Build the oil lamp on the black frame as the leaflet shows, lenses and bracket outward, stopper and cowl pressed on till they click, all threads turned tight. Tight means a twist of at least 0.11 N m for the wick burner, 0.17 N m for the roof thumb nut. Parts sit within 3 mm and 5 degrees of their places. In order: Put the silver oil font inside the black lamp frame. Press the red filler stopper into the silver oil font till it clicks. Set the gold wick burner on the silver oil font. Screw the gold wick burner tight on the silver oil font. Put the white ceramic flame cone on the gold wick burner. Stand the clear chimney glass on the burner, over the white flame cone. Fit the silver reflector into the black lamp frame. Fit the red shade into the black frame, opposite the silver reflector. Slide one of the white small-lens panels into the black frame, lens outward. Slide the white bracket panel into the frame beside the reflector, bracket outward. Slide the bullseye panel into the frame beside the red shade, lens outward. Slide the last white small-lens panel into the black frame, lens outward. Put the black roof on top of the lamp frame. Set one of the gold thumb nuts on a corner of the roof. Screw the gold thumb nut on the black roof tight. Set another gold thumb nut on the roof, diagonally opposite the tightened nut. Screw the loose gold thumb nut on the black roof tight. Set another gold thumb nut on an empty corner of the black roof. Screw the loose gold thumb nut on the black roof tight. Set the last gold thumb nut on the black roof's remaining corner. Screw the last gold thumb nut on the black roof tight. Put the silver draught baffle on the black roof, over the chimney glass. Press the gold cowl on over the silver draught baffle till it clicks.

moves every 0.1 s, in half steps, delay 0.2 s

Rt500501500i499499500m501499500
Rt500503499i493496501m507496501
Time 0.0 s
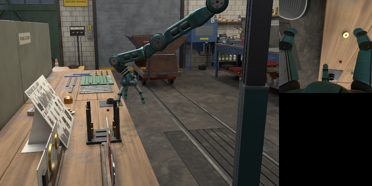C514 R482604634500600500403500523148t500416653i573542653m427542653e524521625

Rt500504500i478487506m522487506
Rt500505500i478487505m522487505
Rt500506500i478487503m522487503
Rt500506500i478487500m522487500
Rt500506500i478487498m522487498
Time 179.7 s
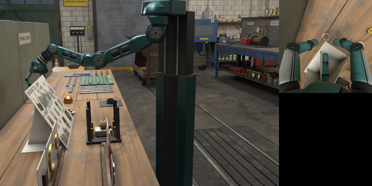C514 R351588638483598496596518520044t500470652i527515652m474515652e442548642

R500524500e498534499
R500512500e498520499
hold
hold
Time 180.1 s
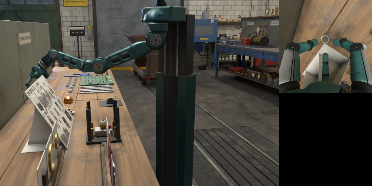C514 R351593638483598496596518520044t500470652i527515652m474515652e442555642

hold
hold
hold
R496532494502500501500
R491562490
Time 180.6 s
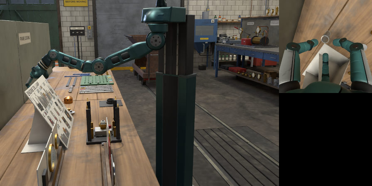C514 R351593638483598496596518520044t500470652i527515652m474515652e442555642

R491568491
R490556498500500500500
R494540499
R497524501
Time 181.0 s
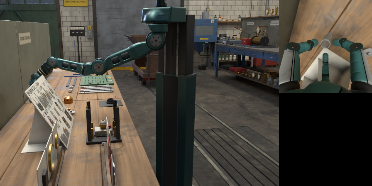C514 R349607637483599497596517520044t500470652i527515652m474515652e442554641

R500512500
R502504501
hold
hold
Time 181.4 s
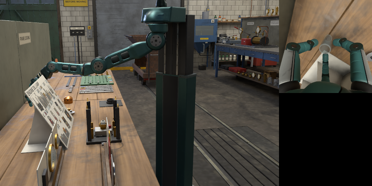C514 R349610637483598497596517520044t500470652i527515652m474515652e441554641

Rt500504500i496498500m503498500
hold
Rt500504500i496498500m503498500
Rt500504500i496498500m504498500
Rt500504500i496498500
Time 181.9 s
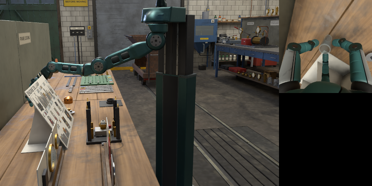C514 R349610637483598497596517520038t500473652i524514652m476514652e442554641

Rt500504500i496498500m503498500
Rt500504500i496498500m504498500
Rt500499500i496498500m501499500
Rt500503499i496498498m504498498
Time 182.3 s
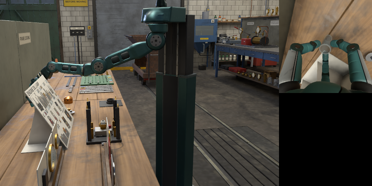C514 R349610637483598497596518520029t500477653i520511653m479512653e442554641

Rt500508496i491495495m509495495
Rt500512495i487493493m513492493
hold
Rt500509496
hold
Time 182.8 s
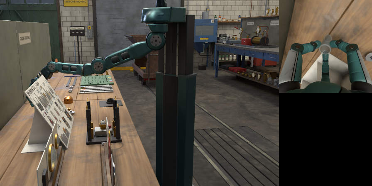C514 R349610637483598497596517520027t500479652i518511652m480511651e442554641

hold
R514470517
R533440539
R556432562503502499500
